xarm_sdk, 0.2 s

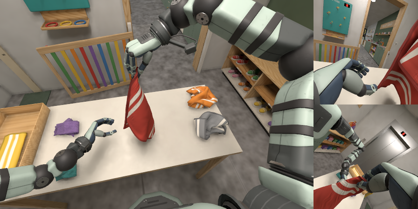R 460 -4 422, -9 33 -94, -26 90 34, 0, tips 16 31 106, 18 44 106, 3 40 106, -11 39 102. L 457 124 153, 23 -89 -40, -97 -21 -9, 37, tips 12 -14 104, 18 -64 105, 4 -64 105, -11 -65 102. Base. Head -10 52. Camera 128 -12 693, 60 -11 -79, -17 -99 0
right.set_servo_cartesian([460.1, -4.1, 422.0, 160.1, 0.2, -163.8])
right.set_gripper_position(0)
right.move_thumb(15.7, 30.6, 105.7)
right.move_index(18.4, 44.0, 106.1)
right.move_middle(2.9, 39.7, 106.1)
right.move_ring(-10.8, 38.6, 102.4)
left.set_servo_cartesian([456.6, 124.5, 152.8, -167.5, -65.8, -89.3])
left.set_gripper_position(389)
left.move_thumb(12.3, -14.3, 104.4)
left.move_index(17.5, -63.7, 105.0)
left.move_middle(3.8, -63.8, 105.2)
left.move_ring(-10.6, -64.8, 102.0)
base.move(0.0, 0.0, 0.0)
head.move(-9.9, 52.0)

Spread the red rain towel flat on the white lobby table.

right.set_servo_cartesian([460.2, -4.0, 422.1, 160.2, 0.2, -163.8])
right.move_thumb(16.5, 64.5, 88.0)
right.move_index(15.3, 23.9, 96.1)
right.move_middle(4.4, 28.7, 99.4)
right.move_ring(-10.8, 38.5, 102.4)
left.set_servo_cartesian([453.3, 115.5, 148.0, -178.3, -70.1, -75.4])
left.set_gripper_position(388)
left.move_thumb(12.1, -14.3, 104.4)
left.move_index(17.5, -62.9, 105.0)
left.move_middle(3.8, -63.8, 104.7)
left.move_ring(-10.6, -65.1, 102.0)
head.move(-9.8, 52.1)
